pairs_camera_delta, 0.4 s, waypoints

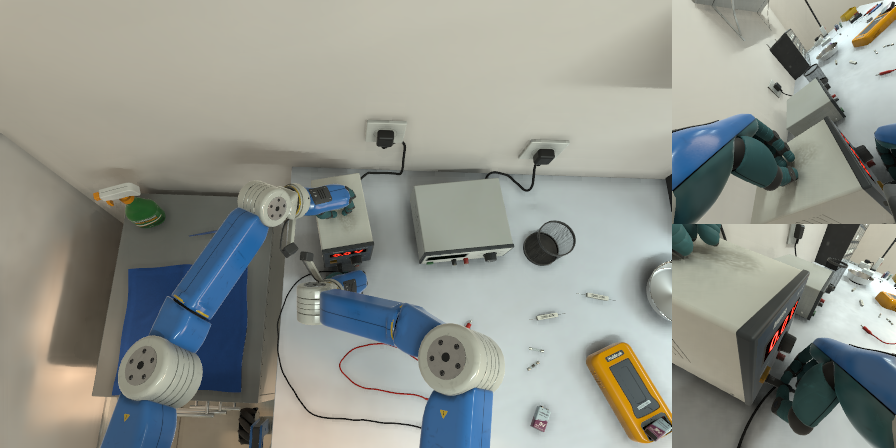R 10 121 1140, -25 -4 97, 97 -7 25, 0, tips 16 38 106, 19 55 108, 7 45 63. L 5 -26 1035, 16 23 96, -89 45 5, 8, tips 14 -36 125, 21 -58 125, 4 -58 126. Base. Camera 1893, -1 -31 -95

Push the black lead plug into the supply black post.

R: position x=+1 y=-3 z=+1 rotation rx=+0.4 ry=-0.1 rz=-0.1 grip=+1 thumb thumb_x=+1 thumb_y=-3 thumb_z=+0 index index_x=+0 index_y=+3 index_z=+0 middle middle_x=+0 middle_y=+0 middle_z=+1 | L: position x=-1 y=+3 z=+13 rotation rx=-0.7 ry=+0.0 rz=+0.0 grip=+12 thumb thumb_x=+5 thumb_y=+12 thumb_z=+3 index index_x=+0 index_y=+0 index_z=+0 middle middle_x=+0 middle_y=+0 middle_z=-1 | base forward=+0 left=+0 turn_left=+0.0
